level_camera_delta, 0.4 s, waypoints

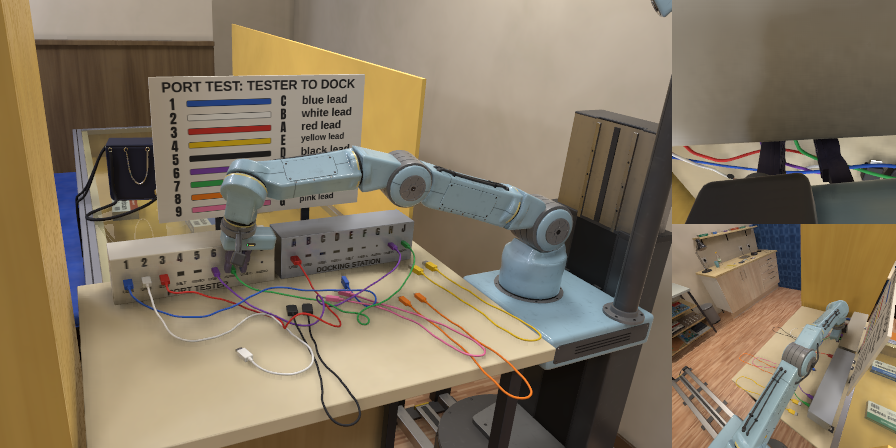R -192 540 1077, -20 97 14, 91 13 40, 21. Base. Camera 599, 2 38 93, 100 -5 0

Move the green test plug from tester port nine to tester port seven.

R509482492 B500500500
